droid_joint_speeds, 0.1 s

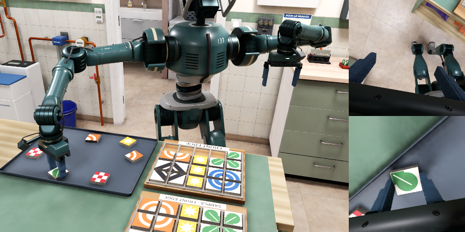R joints 93 80 -112 70 -83 72 42, 398 -611 22, 0 -1 -100, -81 -59 0, 47. L joints 116 65 -90 129 -67 101 -126, 320 241 244, 0 1 -100, -22 -98 0, 110. Torso joints 409. Base. Camera 1247 -456 640, -85 25 -46, 26 96 3

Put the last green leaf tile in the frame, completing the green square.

[0.04, 0.02, 0.03, 0.03, -0.03, 0.06, 0.01, 0.65, 0.00, 0.00, 0.00, 0.00, 0.00, 0.00, 0.00, 0.00, 0.000, 0.000, 0.000, 0.00]
